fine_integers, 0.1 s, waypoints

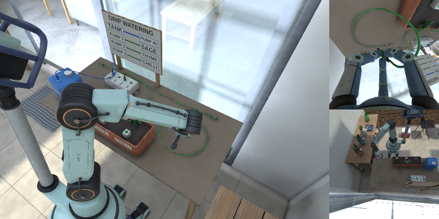R 362 -182 1053, 38 35 -86, 28 84 46, 10, tips 0 -16 147, 13 1 144, -11 2 143. Base. Camera -136 -432 1855, 53 35 -77, 55 -83 0
36229,-18205,105262,5311,27059,6125,1042,0,-1575,14669,1287,95,14413,-1082,186,14337,0,0,0

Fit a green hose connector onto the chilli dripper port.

32966,-9409,102981,3867,28296,9178,0,0,-1272,14544,-457,-196,13487,540,-207,13385,-50,-55,0
